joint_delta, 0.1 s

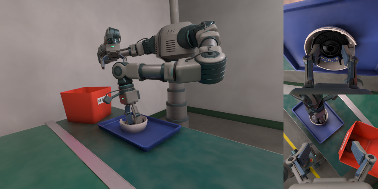R joints 80 38 -66 125 -105 77 24, 439 -18 260, 28 49 -83, 87 -50 0, 96. L joints 61 35 -71 99 -118 102 58, 465 177 31, -6 15 -99, -3 -99 -15, 55. Torso joints 320. Camera 768 681 264, -56 -80 -19, -81 58 -6

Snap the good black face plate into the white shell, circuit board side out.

R500500500500499500500500 L504501506505507505507500
